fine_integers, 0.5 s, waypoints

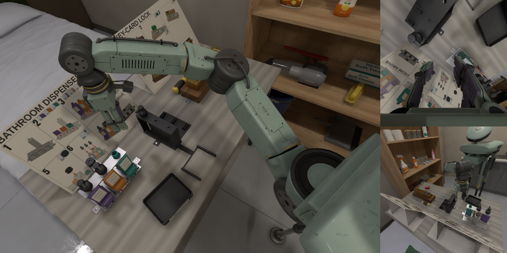R 726 253 996, 0 0 -100, -88 47 0, 46. Base. Camera 258 271 1509, 48 -28 -83, -61 -79 -9
72555,25290,99568,-16228,26889,20,4617,0,0,0

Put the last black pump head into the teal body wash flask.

76858,17628,98206,-24904,19213,-24,4620,2,-20,-1
